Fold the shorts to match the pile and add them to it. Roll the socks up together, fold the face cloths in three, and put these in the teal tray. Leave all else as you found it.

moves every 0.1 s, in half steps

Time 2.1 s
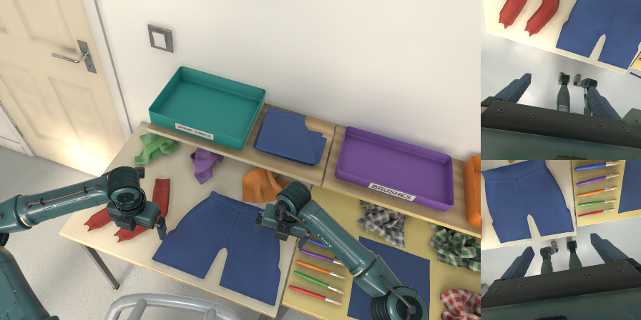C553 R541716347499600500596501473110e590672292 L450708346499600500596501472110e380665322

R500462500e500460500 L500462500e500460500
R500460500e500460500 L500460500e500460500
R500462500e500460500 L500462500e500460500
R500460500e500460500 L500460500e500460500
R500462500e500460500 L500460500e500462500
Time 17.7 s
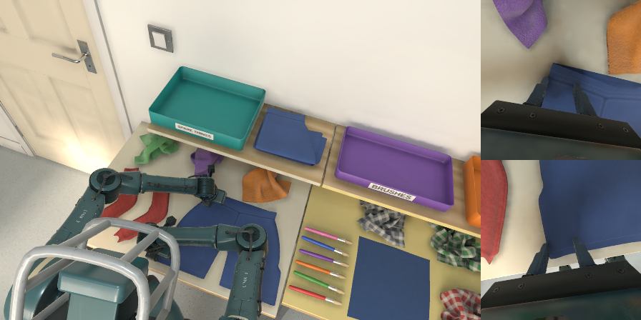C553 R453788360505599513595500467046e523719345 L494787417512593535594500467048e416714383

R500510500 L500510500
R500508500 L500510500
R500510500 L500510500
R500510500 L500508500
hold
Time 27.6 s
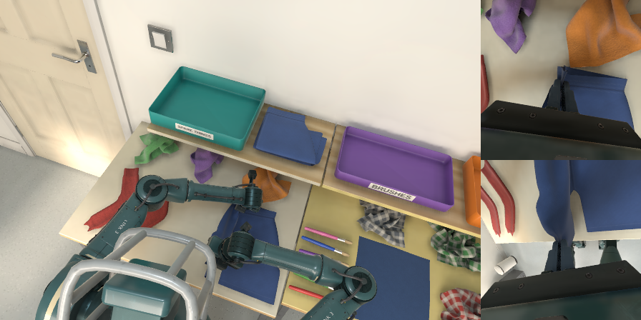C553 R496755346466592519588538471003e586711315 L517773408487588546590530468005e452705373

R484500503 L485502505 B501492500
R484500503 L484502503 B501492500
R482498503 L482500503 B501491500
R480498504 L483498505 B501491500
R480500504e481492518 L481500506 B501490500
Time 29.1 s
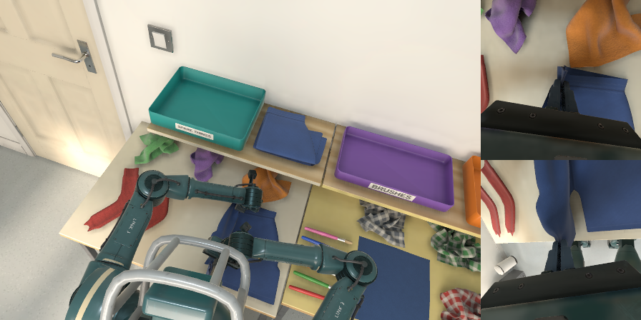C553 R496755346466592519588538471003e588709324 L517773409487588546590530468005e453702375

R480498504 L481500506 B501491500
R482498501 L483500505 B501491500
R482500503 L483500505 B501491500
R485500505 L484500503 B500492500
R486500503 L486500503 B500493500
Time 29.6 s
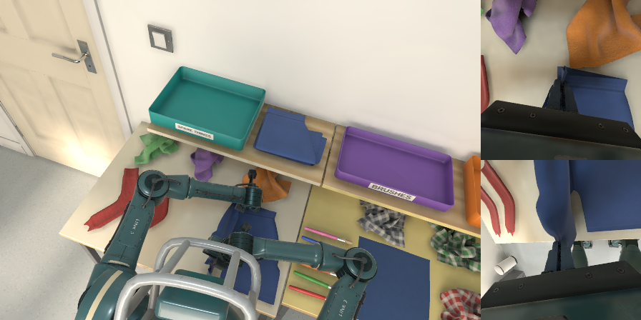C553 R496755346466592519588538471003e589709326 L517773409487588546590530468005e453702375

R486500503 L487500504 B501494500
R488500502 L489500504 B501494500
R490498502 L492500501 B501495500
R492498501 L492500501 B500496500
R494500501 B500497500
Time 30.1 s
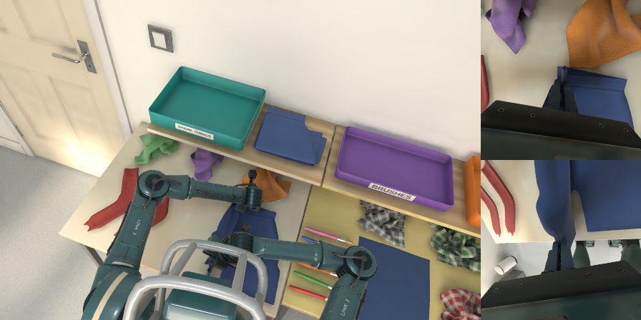C553 R496755346466592519588538471003e589709327 L517773409487588546590530468005e453702374

R496500501 L496500503 B500498500
L498500500
hold
hold
hold
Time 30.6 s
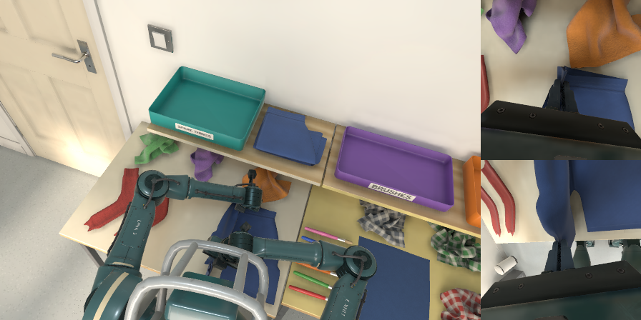C553 R496755346466592519588538471003e589709327 L517773409487588546590530468005e453702374

hold
R500500500 L500500500
hold
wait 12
R508500497500500502500 L504500499
R517500495 L508500499502500502500
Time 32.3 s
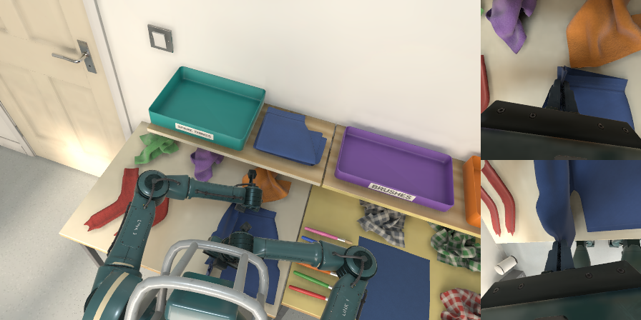C553 R497755346466592519588539471003e589709327 L517773409487588546590529468005e453702374

R527498491501500504500 L513500496503500504500
R530500488501500506500 L515500495503500506500
R536502487501498508500 L517500495503500506500
R540504486499498508500 L519500494503500506500
R542506486499500508500 L521502494503500506500
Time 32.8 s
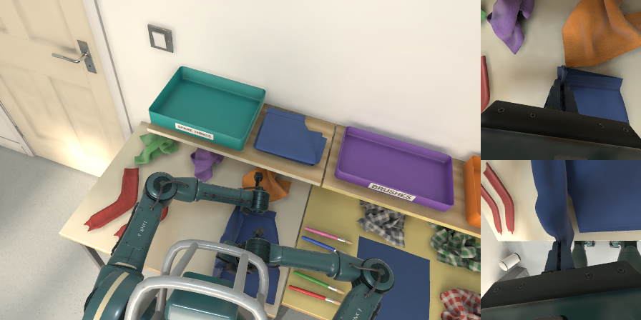C553 R505755343461590520586544472003e600712319 L521773407484586548589534469005e459702373

R542510486499500508500 L519502494503500506500
R541512488501500508500 L519504494503500506500
R540512486501498508500 L519504494503500506500
R540514487501498508500 L520506496503500506500
R538518487499500508500 L519506494501502506500
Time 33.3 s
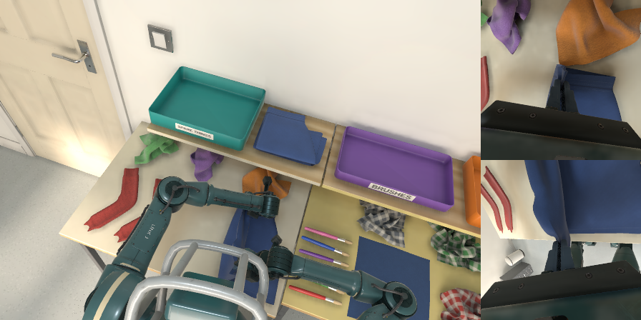C553 R516758339454586521582550473003e612716305 L527774405479584550587539470005e467704371

R536520487499500508500 L519508494501502506500
R536522487501500508500 L517508495503500506500
R537526489501498508500 L517510495503500506500
R535528490501498508500 L518512497503500506500
R533530490499500508500 L516512497503500506500
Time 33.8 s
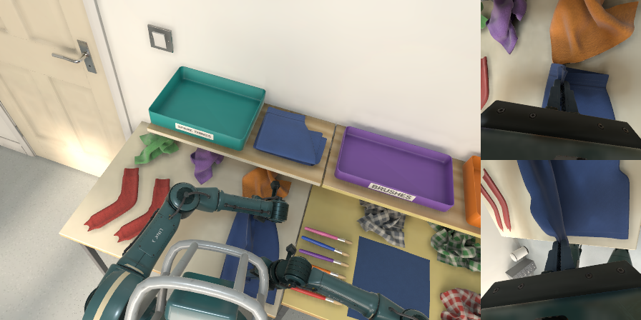C553 R525764336448582521578557474003e620720289 L532776404475582552585544471005e474707368

R530530488499500508500 L515514495503502508500
R526532489501498508500 L513514496503502508500
R525536491502498510500 L512516498503500508500
R523538492502500510500 L512516498503500506500
R521540492500500510500 L510520498503500506500
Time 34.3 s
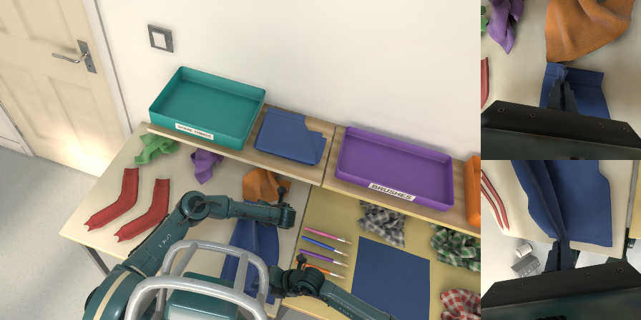C553 R532773334441577523574563476003e624723276 L535780402470579554582550472005e482710364

R517540493499498508500 L508518499505500507500
R513542494499498508500 L508520501505502507500
R509540494501500508500 L506518501503502508500
R505536495501500508500e500506490 L502516502503500506500
R501530496499498506500 L500514500503500504500e515508491
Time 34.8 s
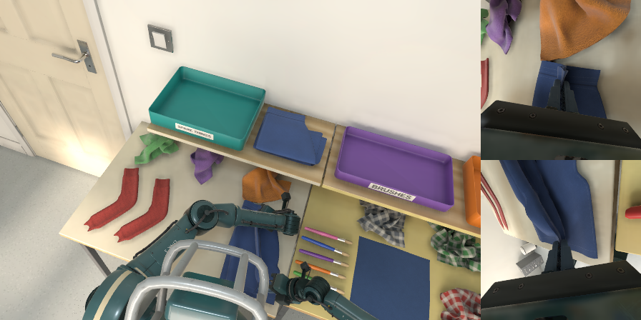C553 R536783333435572523569569477003e624725270 L537785402466575556579556473005e487715360

R502522498499498504500 L498510502503500504500e511502492
R500512498 L500504502
L500502502
R500502498498500500500
R500502498
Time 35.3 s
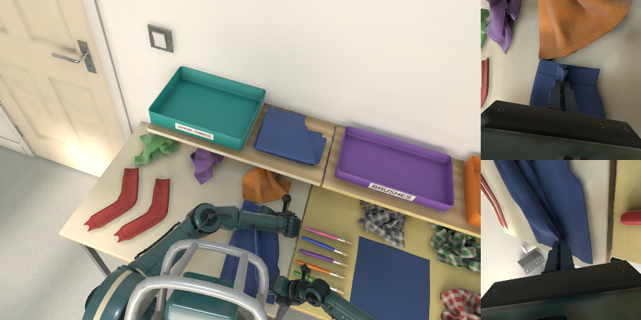C553 R536786333433571523567571477004e624726270 L537786402464574557578557474005e489716359

hold
hold
R496498499500500500510 L495498505500502500510
R492496501500500500513 L493496505500502500512
R492494501 L491494504500500500500
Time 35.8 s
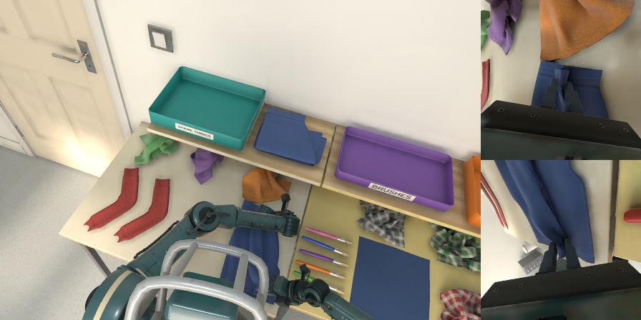C553 R535786333433571523567571477017e624726270 L536786402465574557578557473017e488715359

R492492503500500500508 L492494501500500500508
R492492503 L492494501
R492492503498500500508 L492494501500500500508
R494492503 L492494501
R494492501500500500500 L494494501
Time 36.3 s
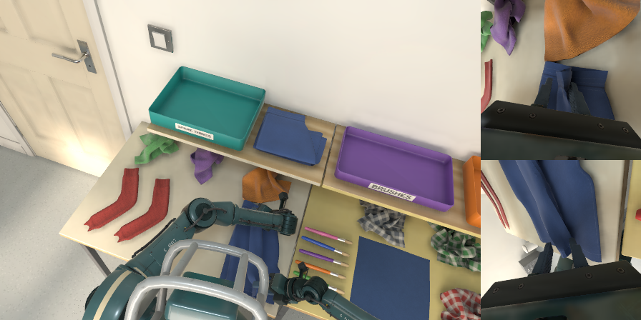C553 R533784333433571523567571477033e624726272 L534784403465574557578557473033e485713361

R502494500 L500496500
R510496498 L508496497
R520498496 L512496490
R525498493 L514492487
R529494491500500498500 L514488485497500492500
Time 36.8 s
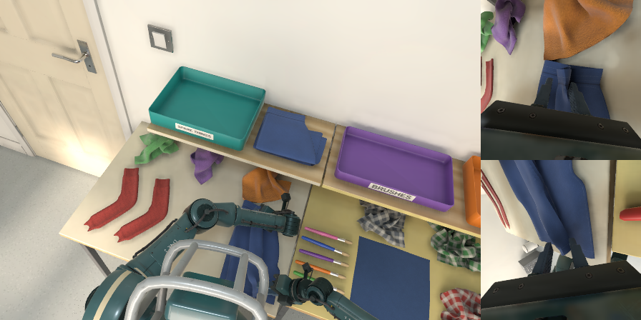C553 R538783332433571523567570477033e625724269 L537783401465574557578557473033e487713360

R529490491497500494500 L512482486495500483500
R525482493496500487500 L505480485494500479500
R522478496492500479500 L503480483492500479500
R520474496491500475500 L503480485492500479500
R518472497491500473500 L503482485492500479500
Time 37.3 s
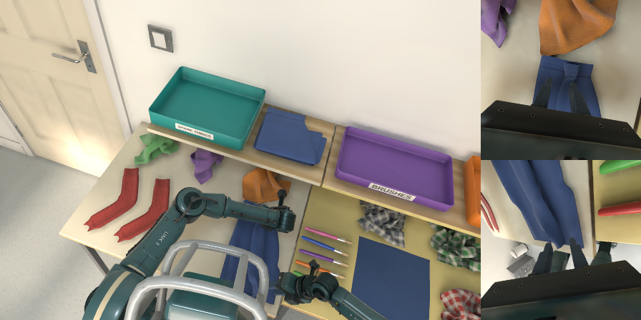C553 R544777331446582518577557473033e626720268 L538778397480583552587539470033e479708366

R515474495493500475500 L504482487494500481500
R515478495494500479500e501492514 L504482487495500483500e472482513
R513482496495500483500e499486518 L502486489496500487500
R510488498496500487500 L502490491496500491500
R504494499 L499496496497500494500
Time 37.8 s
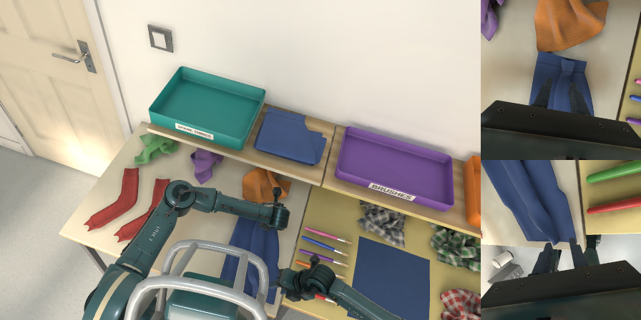C553 R547773330460591514586542471033e626716273 L539774394491587548591526469033e471705369

hold
L500500500
R500500500
hold
R491500506499502496500 L496502501498500498500
R482500511501502492500 L490502502493498497500
R471502520502500487500 L484504503487498496500
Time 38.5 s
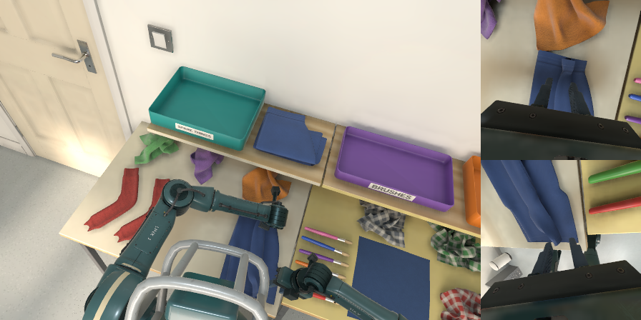C553 R545772331463592514587540470033e625717277 L538774394492589546592524469033e469705370

R466502523501500486500 L480504502483498495500
R460502526501502482500 L478504500482498493500
R456502528500504480500 L476506500480498491500
R454502529502502479500 L474506503478498492500
R454500529502502479500 L474506503478498492500
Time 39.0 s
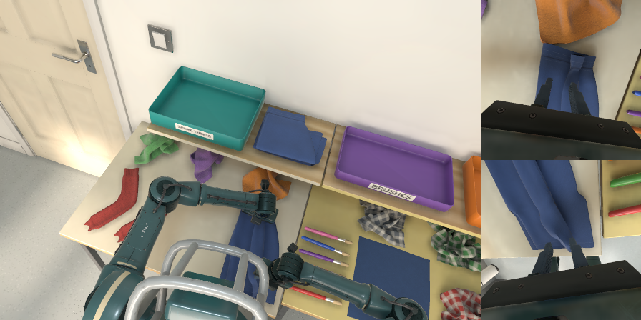C553 R535773337479596515592525469033e615719300 L532775394497596529593513467033e460707373

R454500529502502479500 L476502500480498491500
R454502529500502480500 L474504501480498491500e465502507
R454502529500502480500 L476508502480498493500
R456502528503502481500 L478514502482498493500
R458506526503502481500 L484524501489500496500
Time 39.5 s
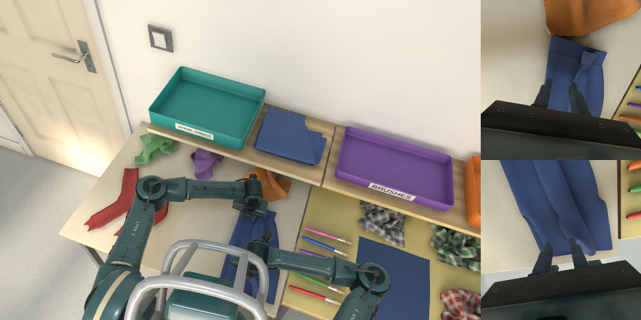C553 R523774345497599516594508468033e597717320 L525778395503599512595501468033e451709375

R460514526501502484500 L488528502496500499500
R469532522500500490500 L492532501
R479546516 L494534503
R484548511 L494532503
R488544510 L496528503
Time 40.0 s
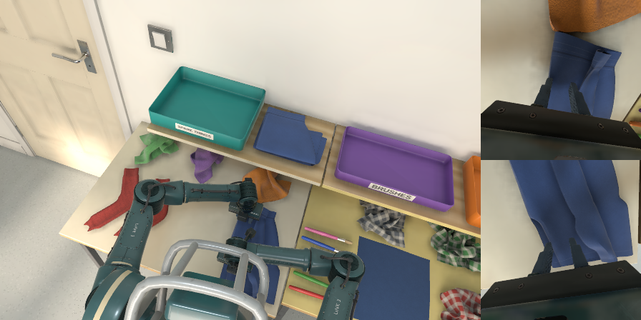C553 R516783351506599516595500467033e585721327 L523786395504599510595500467033e449714374

R491536508 L496522501
R495526505 L498516500
R502514500 L504508499
R509504496 L509502496
R517500495 L515500495
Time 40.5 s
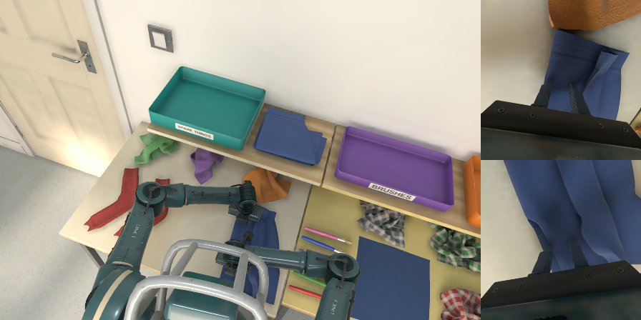C553 R515788351505599516595500467033e585724327 L523789395504599510595500467033e450716374

R523500494 L521500494
R529500491 L525500491
R531500490 L525500491
R531500490 L527500491
R531500490 L527500491
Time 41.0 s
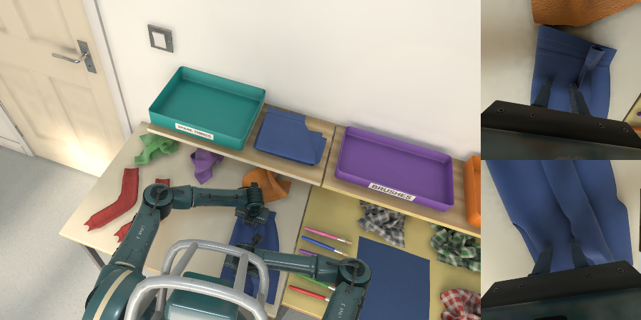C553 R522788349505599516595500468033e591723323 L529789393504599510595500468033e456717373

R531500490 L526500489
R531500490 L525500491e524496496
R531500490 L527500491e528496495
R531500490 L527500491
R531500490 L527500491
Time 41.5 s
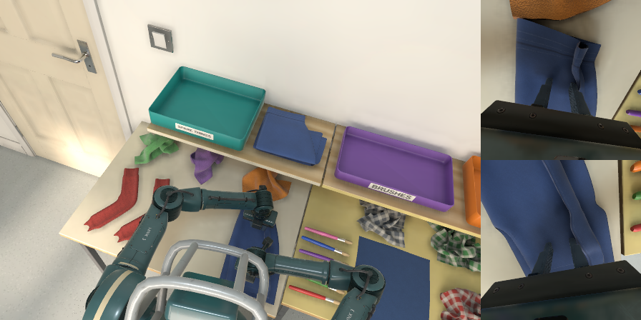C553 R531788346505599516595500468033e599722318 L537789391503599510595500467033e463717372

R531500490 L527500491
R531500490 L527500491
R531500490500500498500 L527500491
R531500490 L527500491
R531500490 L527500491
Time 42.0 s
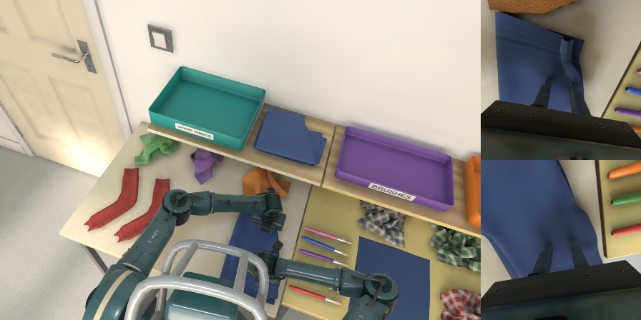C553 R539788344506598516595500468033e605720312 L544789388504599510595500468033e470718369

R530500488 L527500491
R531500490 L525500491
R531496490 L524494489
R529490491 L523488490504500499500
R523482490 L517482493506500499500
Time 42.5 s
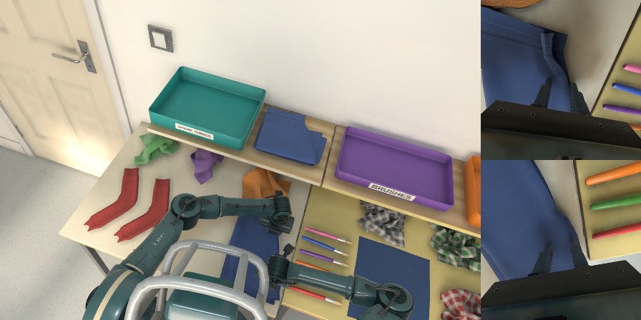C553 R547787341506598516595500468033e612718305 L550788386504599511595500468033e476718366

R515476491 L511478492506500497500
R511472494 L507474493508500497500e497480505
R511470494 L507474495508500499500e496476503
R511472494 L507476493506500499500
R509476494 L507480493506500499500
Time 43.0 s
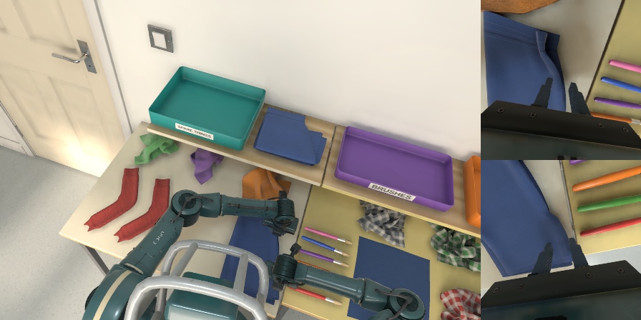C553 R550780339506598517595500468033e615714301 L553782384506598517595500467033e476713367

R508480497 L506484497
R506486497 L504488497504500499500
R504494499 L502492498
hold
R500500500
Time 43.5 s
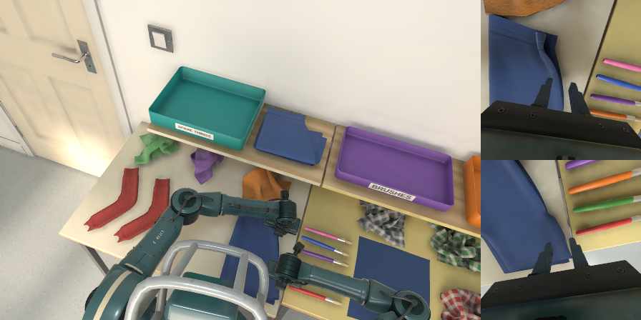C553 R551777338506598516595500467033e616712300 L553779383506598520595500468033e476711367

hold
L498500500500500500503
R502500500498506502500 L488498502498504500500
R502498500496512503503 L476496504498510500505
R504496499496518503500 L463494507498514500500
R506496499494522503505e502492500 L452492507496518501504
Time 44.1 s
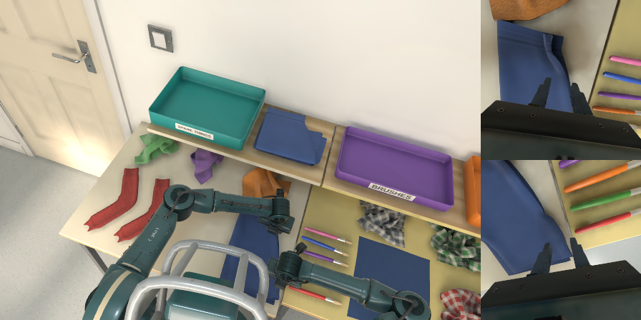C553 R552777338506599514591501458038e616712300 L547778384508598518592500460042e471711369

R508496499493526505500 L443490509496520503500
R506494499493530505503 L437490512496522503504e440486519
R506494497493530505500 L435490512494524503500
R508496497491530506500 L437488512494524503504
R508496499491530506500 L437490510494522503500
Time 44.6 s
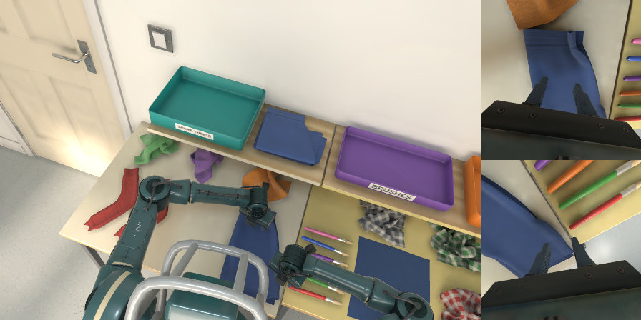C553 R554775337503600505576501435041e617712299 L531775387509599512581500442050e454708374

R506494499493530505505 L435490510494522503505
R504496501493530505500 L434490508494524503500
R503498506495530507503 L440490507496526503500e447488502
R500498512497530507500 L459496499498530502500
R497500519497530507504 L480502491500534502504
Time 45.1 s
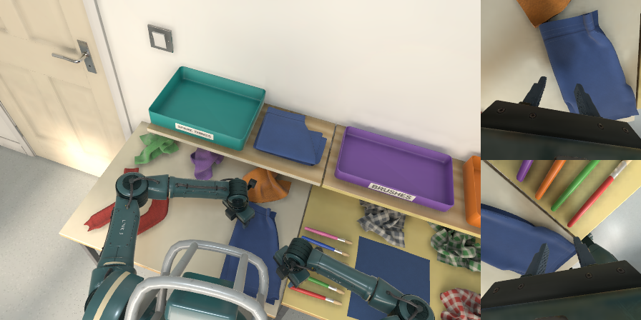C553 R554774339498600500555501417052e617712298 L517773388509599507565500424059e439706375

R496502523497532507500 L495506485500536500500
R496502523497532507504 L501508482500536500503
R496502521499530506500 L503508481500534500500
R496502523499530506503 L503508481500534498500
R496502523499530506500 L503506481500536498500
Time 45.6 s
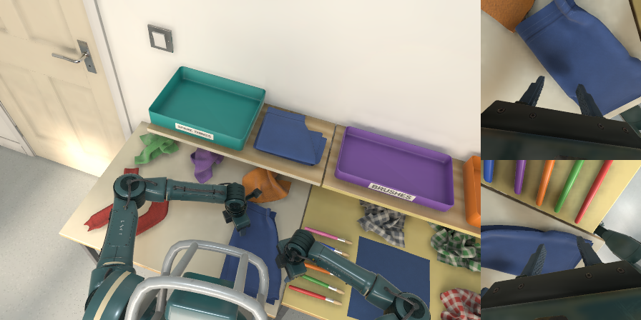C553 R554775345492600499529501404060e616714299 L517775383511599504536499407062e437708375

R496500523499530506504 L501508482500536498505
R496500523499530506500 L501508482500536500500e500498500
R496502523497532505503 L501506482502536500500
R495504525497532505500 L503506481502536498500
R491506526499530506504 L501508482500534498504
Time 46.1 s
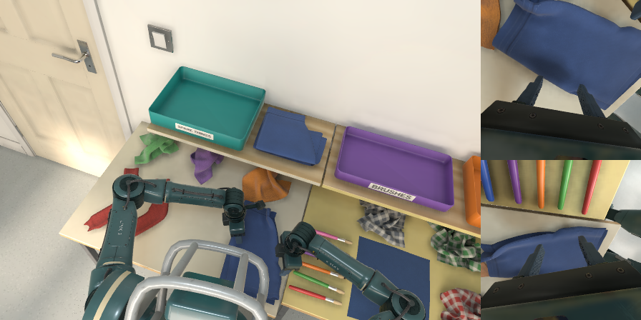C553 R552775352487599500501500400070e615715302 L517777378513599500504500400071e436709375

R487510531501530506500 L501506482500534500500
R484514533501532506503 L503506481500536500503
R482516536501532506500 L503508481500536498500
R482518534503530506500 L501510482500534498500
R487522529503524504500e490508512 L499522486500526500500
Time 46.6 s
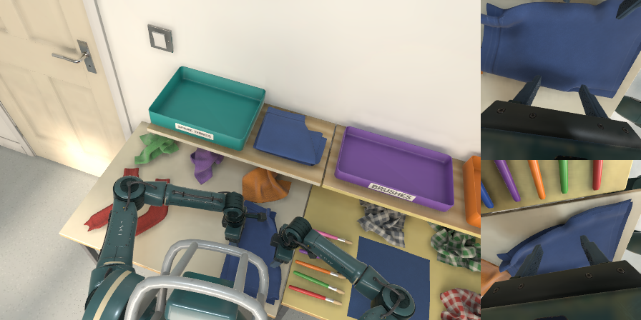C553 R548780361482598505473500404074e611719306 L517779373513599496472500404074e436711375

R489528520500516502500 L501534492500516500500e504512499
R496530511500508502500 L502536498e504512499
R498528502 L500532500e504510499
R500522500 L500524500e504512499
R500514500 L500516500
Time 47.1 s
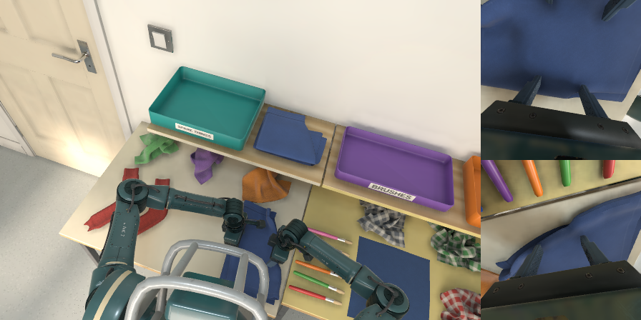C553 R547786363482598506468500405074e610721307 L518787373513599495468500405074e437714375

R500512500 L500514500
R500512500 L500514500
R500514500 L500514500
R500514500 L500512500
hold
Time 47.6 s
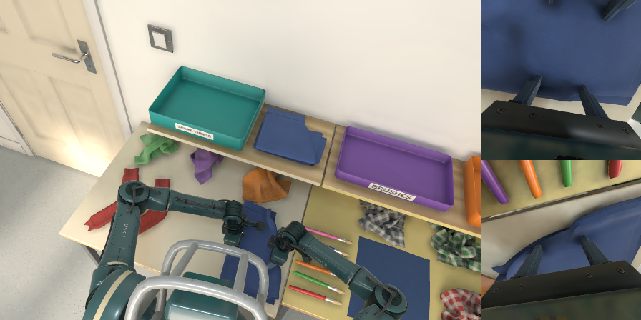C553 R547790363482598506468500405074e609723307 L517790373513599495468500405074e438716374

hold
hold
R500502500500500500496 L500502500500500500496
L500504500
L500504500500500500497
hold
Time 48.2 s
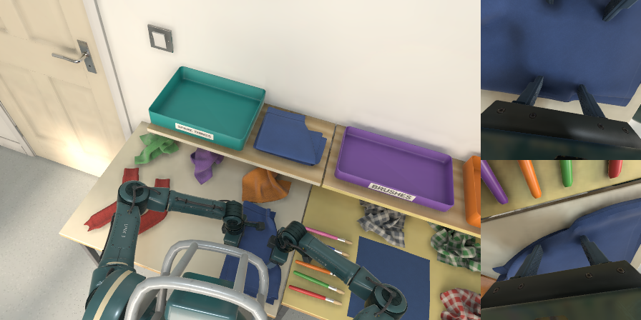C553 R547789363482598506468500405071e609723307 L518790373513599496468501405068e438716374

R500504500
hold
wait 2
L500504500498500500503
hold
hold
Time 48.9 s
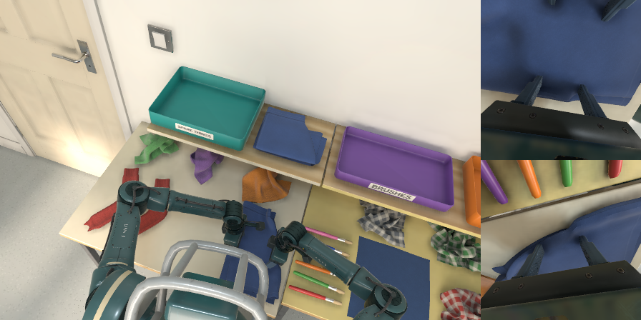C553 R547790363481598506468500405070e609723307 L518790373513599496468500405070e438716374

L498504500500500500497
hold
hold
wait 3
L500504498498500500503
hold
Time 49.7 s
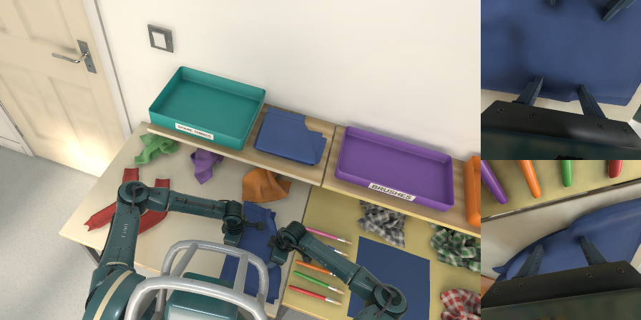C553 R547790363481598506468500405070e609723307 L518790373514599496468500405070e437716374

L500504500500500500497
hold
hold
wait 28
R502502500500500498495 L498504500498500502497
hold
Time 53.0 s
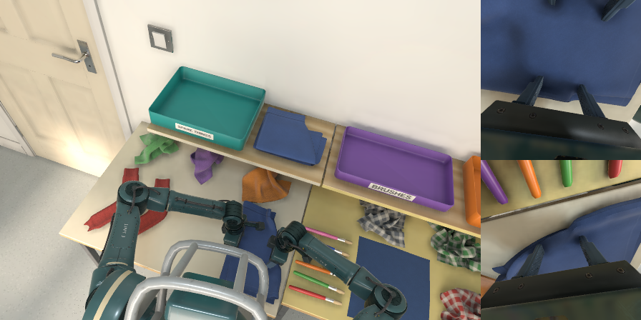C553 R547790363482598506468499405066e609723307 L518790373513599496468500405065e438716374

R500504500502500500497 L500504498500500500497
hold
hold
hold
R500504500500500500496 L500504500498500500497
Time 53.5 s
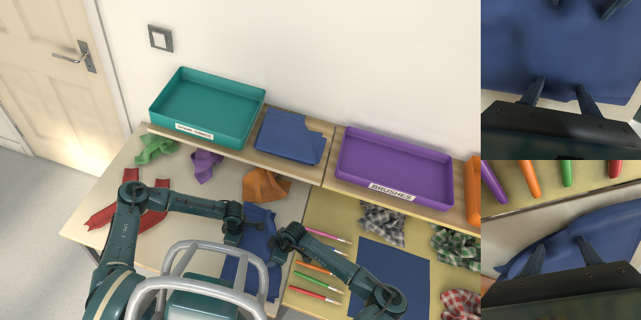C553 R547790363482598506468500405063e609723307 L518790373514599496468501405062e437716374

hold
hold
hold
R500504502500500500495 L498504498500500500495
hold
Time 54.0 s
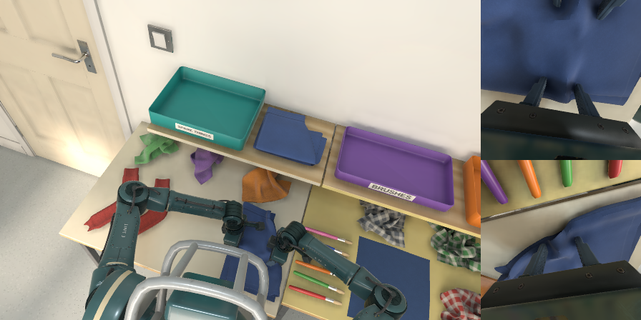C553 R547790363482598506468500405054e609723307 L518790373514599496468501405054e437716374

R502504500500500500497 L500504500498500500497
L500504500
R500504500500500500497 L500504500498500502497
hold
R500504500502500500497 L498504498500500500497
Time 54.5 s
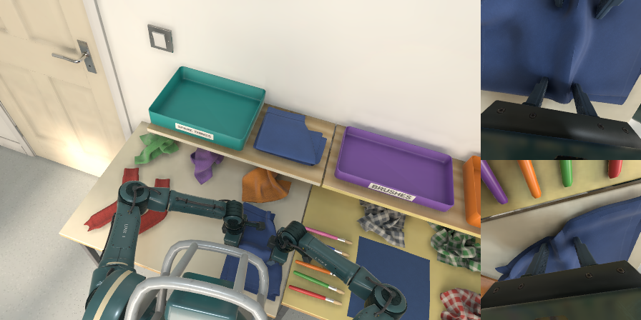C553 R547790363482598506468500405046e609723307 L518790373513599496467500405046e438716374

hold
R502504500500500500497 L500504500500500500497
L500504500
L500504500498500500497
L498504498498500500490
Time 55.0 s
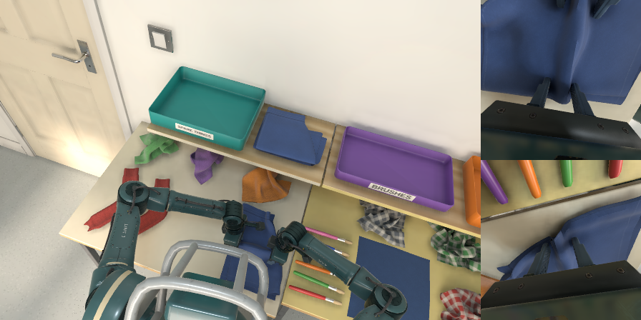C553 R547790363482598506468500405043e609723307 L518790373514599496467500405037e438716374

R500504500500500498495 L498504498500500500497
hold
R502504500500500500497
hold
R500504500500500500497 L500504500498500502495
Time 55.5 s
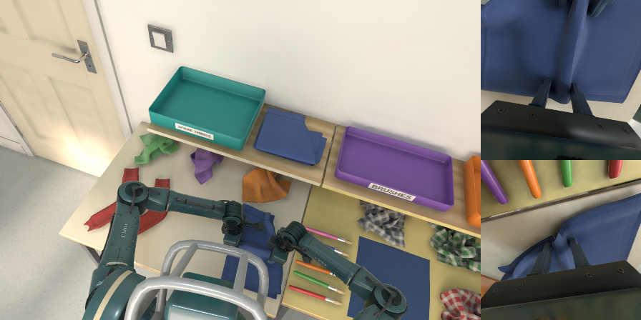C553 R547790363482598506468500405033e609723307 L518790373514599496467501406038e437716374

hold
R502504500500500500497
L498504500500500500497
hold
hold
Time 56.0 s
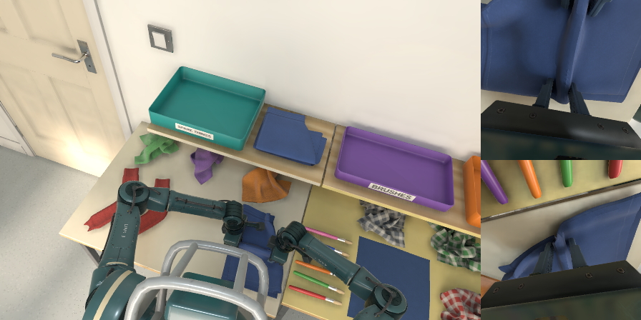C553 R547790363482598506468500405030e609723307 L518790373513599496467501406030e438716374

R500504500500500500497 L500504500498498500497
hold
L500504500500500500497
hold
hold
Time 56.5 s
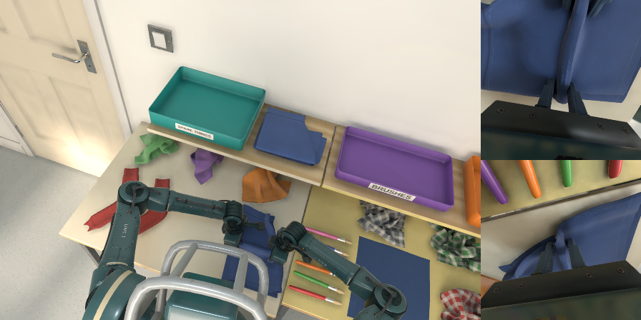C553 R547790363482598506468500405027e609723307 L518790373513599496467501405026e438716374

R502504500500500500495 L498504500498500500496
hold
R500504500500500498497
hold
hold
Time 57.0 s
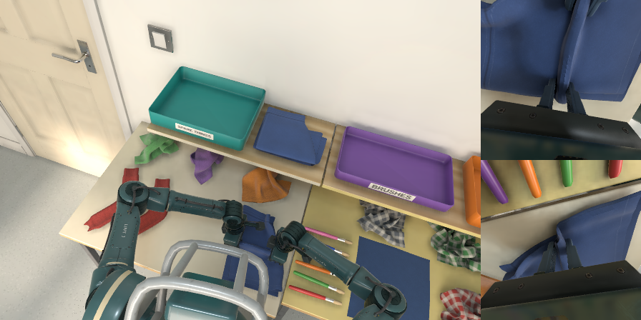C553 R547790363482598506468500405020e609723307 L518790373514599495467500405022e437716374

hold
R502504500500500500497 L500504500500500500494
hold
R500504500500500500497
L498504498
